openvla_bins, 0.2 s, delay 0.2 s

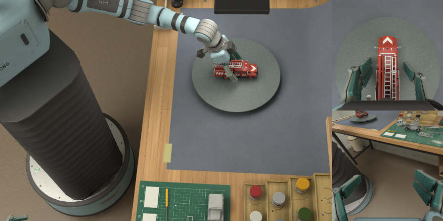R -411 390 1405, 79 -4 61, 37 83 -42, 120. L 243 -153 1631, 50 44 75, -9 88 -46, 80. Camera 2210, -9 -47 -88

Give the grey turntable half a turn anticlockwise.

128 128 128 128 128 128 255 127 123 119 128 128 128 171
